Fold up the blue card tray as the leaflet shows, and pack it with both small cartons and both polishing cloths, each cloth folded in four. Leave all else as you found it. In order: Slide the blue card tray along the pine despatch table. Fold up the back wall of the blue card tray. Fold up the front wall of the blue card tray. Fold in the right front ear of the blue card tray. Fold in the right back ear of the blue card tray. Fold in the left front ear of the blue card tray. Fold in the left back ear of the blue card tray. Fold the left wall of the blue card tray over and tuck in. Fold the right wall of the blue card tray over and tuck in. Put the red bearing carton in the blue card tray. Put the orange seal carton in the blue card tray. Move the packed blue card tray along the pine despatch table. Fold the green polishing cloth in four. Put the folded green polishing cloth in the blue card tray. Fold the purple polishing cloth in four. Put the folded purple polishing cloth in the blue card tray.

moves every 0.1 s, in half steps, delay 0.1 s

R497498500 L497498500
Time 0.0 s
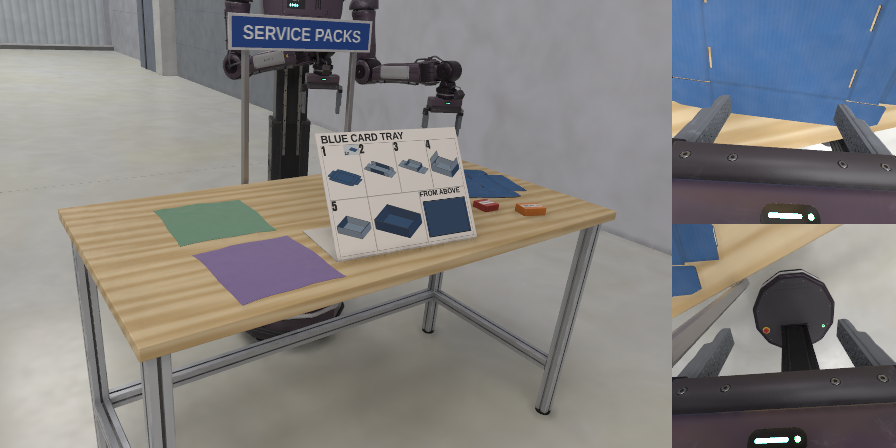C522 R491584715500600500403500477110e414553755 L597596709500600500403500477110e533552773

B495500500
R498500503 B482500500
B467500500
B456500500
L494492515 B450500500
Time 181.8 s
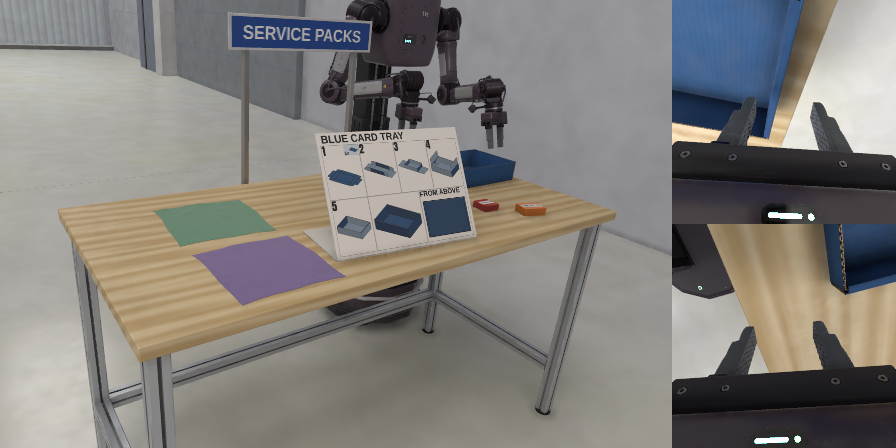C522 R570608731500600500542500409060e503575781 L658610740516596478572504570064e629576837

L511488533501468508508
L510488531501468508500
L510488531500466507507
L510490531500468507500
L511488533501468508508e496502509
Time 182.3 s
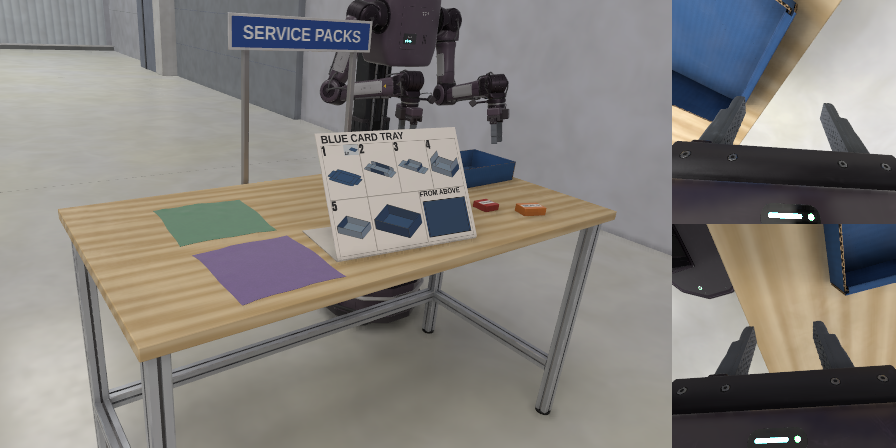C522 R571608731500600500542500409060e503575781 L661607749514598484545508589079e625577840

L510488531500468510500
L510490531500468507508
L510488531500466507500
L509488529501470508500
L504494518501482506500
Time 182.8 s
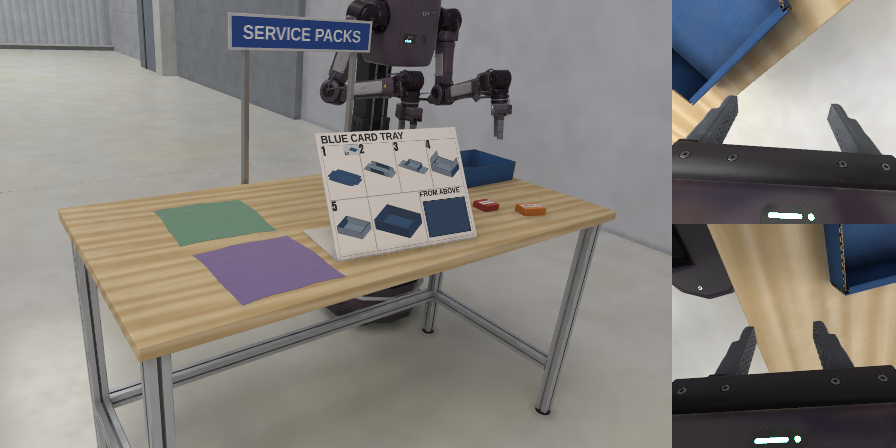C522 R571608731500600500542500409060e503575781 L664604757510599488515511598095e623577843

hold
hold
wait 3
L497498505
hold
L499498504
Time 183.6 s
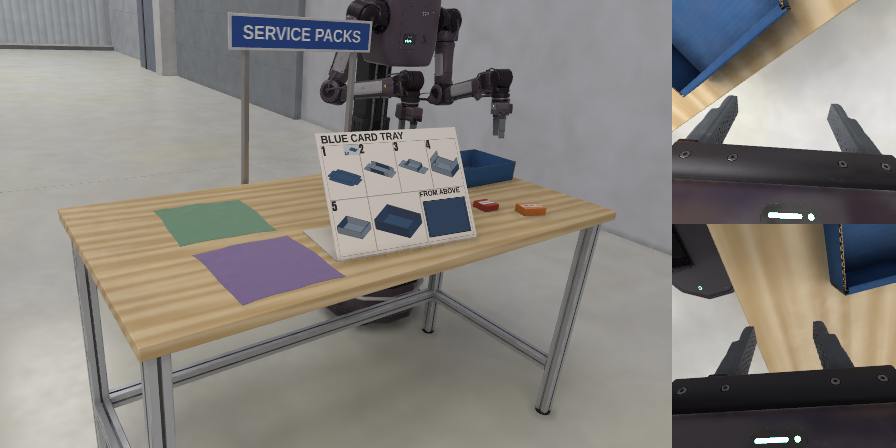C522 R571608731500600500542500409060e503575781 L664603759509599489510511599095e622578843

hold
hold
hold
B498506500
B496519500
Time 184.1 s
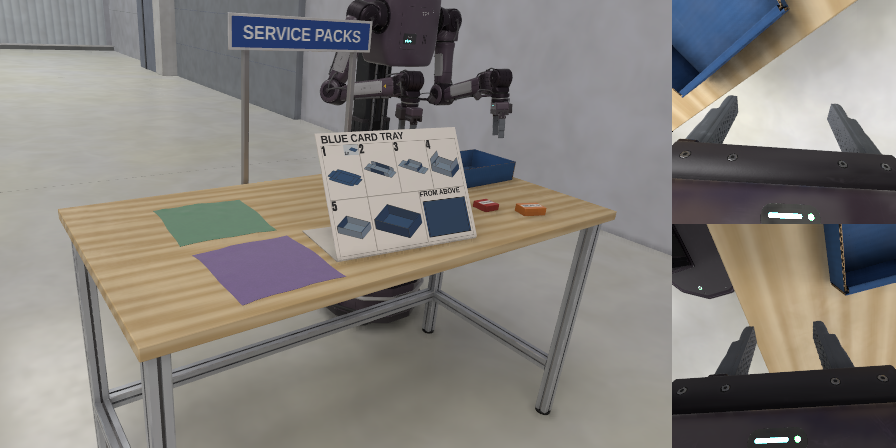C522 R571608731500600500542500409060e503575781 L664603759509599489510510599095e622578843

B493534500
B490545501
B488551501
B488550501
B490544501
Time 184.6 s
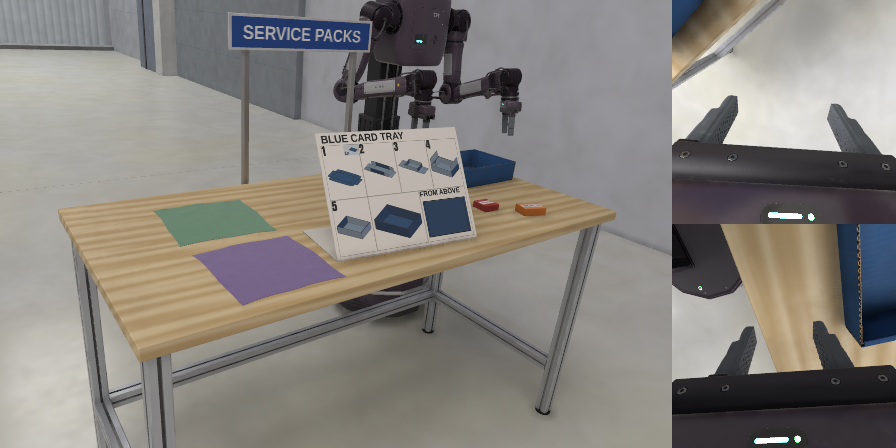C522 R589608751500600500542500409060e520575800 L682603779509599488509511599095e639578862

B493533500
B496518500
B498506499
B500502495
B501505488
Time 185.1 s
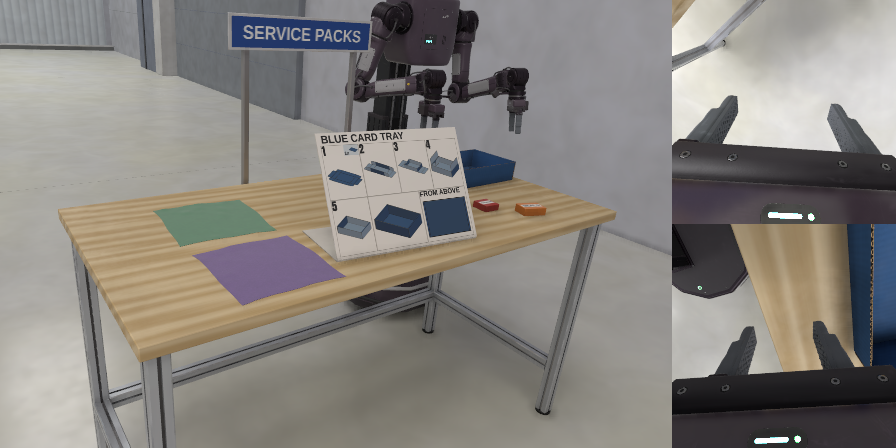C522 R594608757500600500541500409060e527575808 L688603784509599489510510599095e647578869

B500510481
B500515474
B500519468
B501523462
B501526456
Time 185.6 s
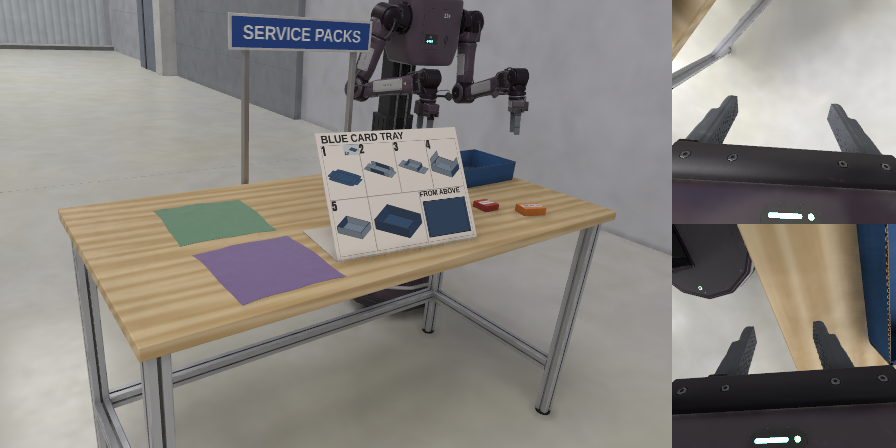C522 R591608761500600500533500406060e528575816 L687603780508599488519511598095e652578868

B501528450
B502530445
B502533440
B502536436
B502539432
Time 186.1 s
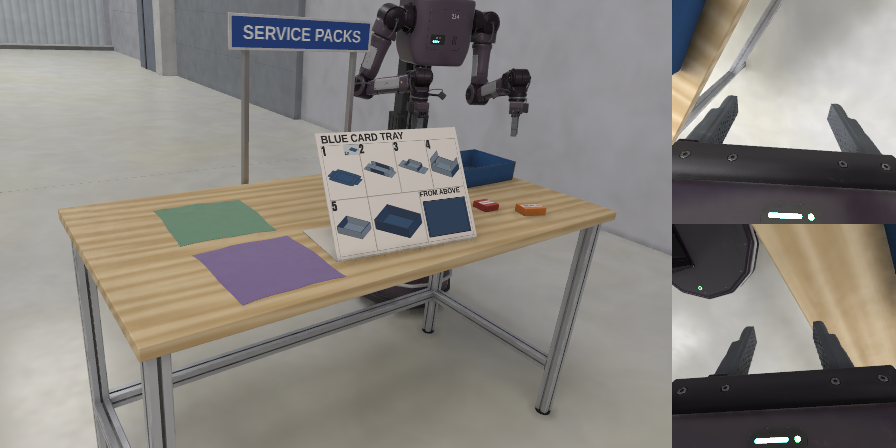C522 R584608771500600500510500400060e537575841 L682603767505599486542510590095e670578860

B503541428
B503542425
B503543423
B503544421
B504546419
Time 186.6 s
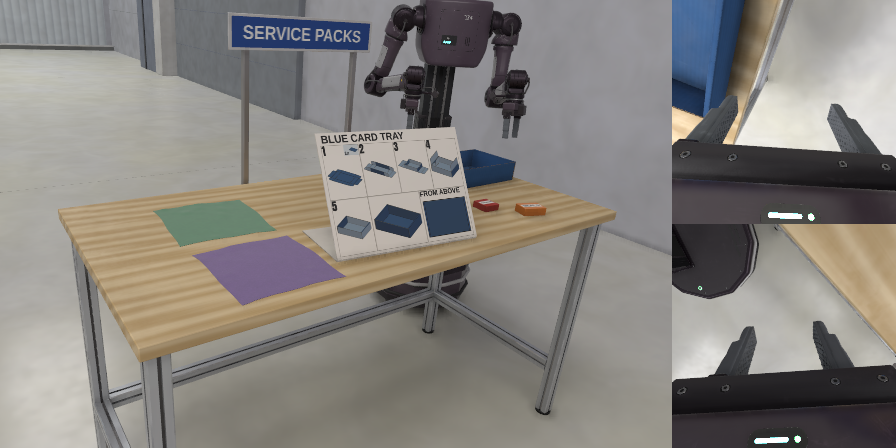C522 R580608784500600500483500401060e551575861 L673603754501599485564510576095e684578849

B504546418
B504546418
B503546418
B503545419
B503545420
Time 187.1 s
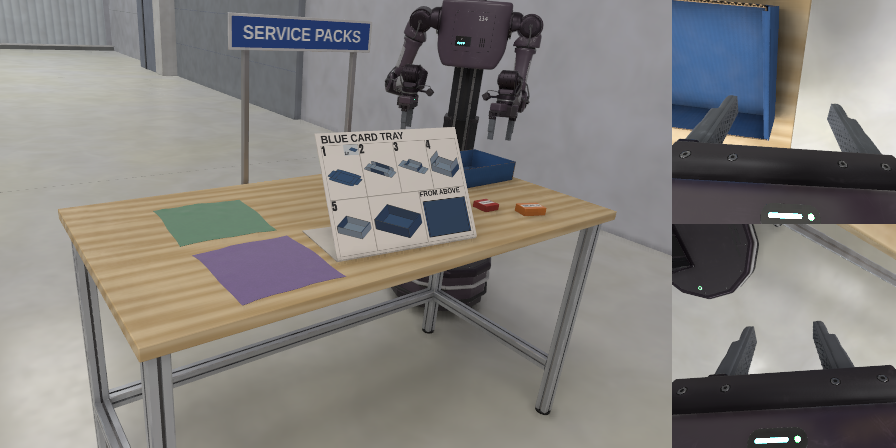C522 R580608802500600500450500413060e582575886 L657603742496599486586511550095e701578825

B503544423
B503542425
B503540428
B503539431
B502536435
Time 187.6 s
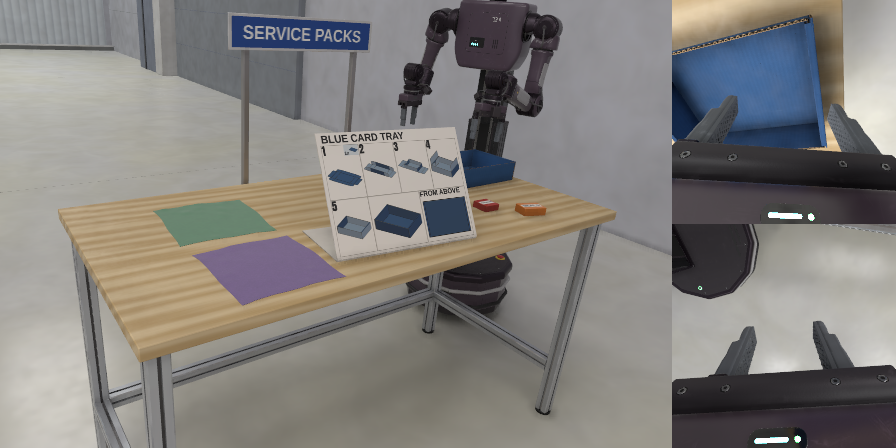C522 R585608816500600500428500431060e610575896 L642603737492599487597510523095e707578804

B502534439
B502531445
L500498503 B501528450
B501525455
B501522461
